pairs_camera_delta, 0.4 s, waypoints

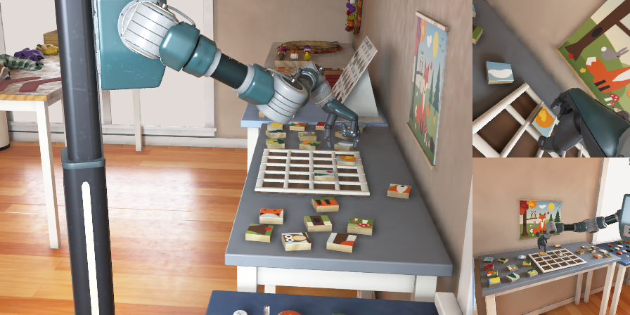R 309 -40 1821, 0 98 19, 100 -2 6, 40, tips 15 10 124, 15 85 126, 6 44 74, -10 41 65, -22 40 58. Base. Camera 589, 0 -95 -31

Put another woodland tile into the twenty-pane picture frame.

position x=-38 y=-32 z=+88 rotation rx=+3.7 ry=-33.7 rz=-9.1 grip=+1 thumb thumb_x=+0 thumb_y=-1 thumb_z=+0 index index_x=+0 index_y=+1 index_z=+0 middle middle_x=+0 middle_y=+0 middle_z=+0 ring ring_x=+0 ring_y=-1 ring_z=+1 little little_x=+1 little_y=-1 little_z=+1 | base forward=+0 left=+0 turn_left=+0.0
